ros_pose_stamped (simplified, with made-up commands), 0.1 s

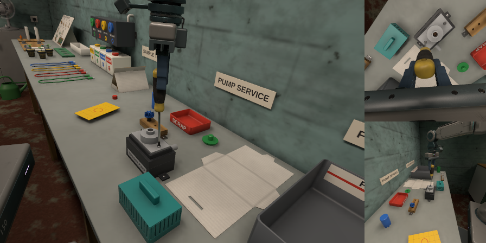R 533 -42 261, 1 -1 -100, 38 93 0, 31. Base. Camera 403 -480 400, 35 82 -46, 93 -35 10
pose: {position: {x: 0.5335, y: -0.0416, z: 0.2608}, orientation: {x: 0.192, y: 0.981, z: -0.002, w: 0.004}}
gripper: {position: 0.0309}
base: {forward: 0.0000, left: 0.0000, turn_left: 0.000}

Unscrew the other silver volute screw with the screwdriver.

pose: {position: {x: 0.5337, y: -0.0425, z: 0.2627}, orientation: {x: 0.380, y: 0.925, z: -0.003, w: 0.003}}
gripper: {position: 0.0216}
base: {forward: 0.0001, left: 0.0000, turn_left: 0.000}
